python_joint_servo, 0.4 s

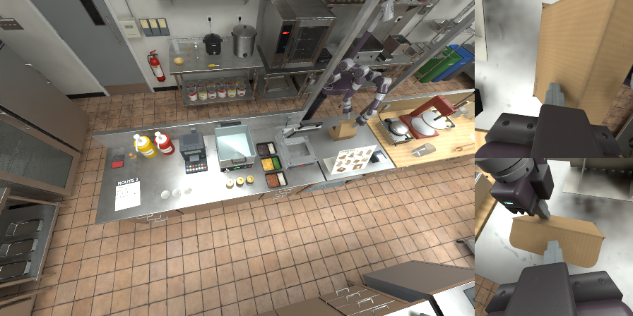R joints -23 12 56 106 -3 -37 1, 434 -25 224, 61 29 -74, 42 -91 -1, 0. L joints -15 63 -5 87 10 33 -82, 526 39 177, 1 -11 -99, -100 -2 -1, 0. Torso joints 951. Base. Camera 1306 -1551 1540, -41 14 -90, 21 98 6
right.servo_j([-0.400, 0.216, 0.974, 1.850, -0.049, -0.638, 0.020])
right.gripper.move(0.000)
left.servo_j([-0.268, 1.093, -0.080, 1.515, 0.179, 0.578, -1.437])
left.gripper.move(0.000)
torso.move(0.951)
base.move(0.000, 0.000, 0.000)

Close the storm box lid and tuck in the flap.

right.servo_j([-0.402, 0.218, 0.973, 1.847, -0.046, -0.638, 0.019])
left.servo_j([-0.266, 1.097, -0.081, 1.511, 0.179, 0.579, -1.439])
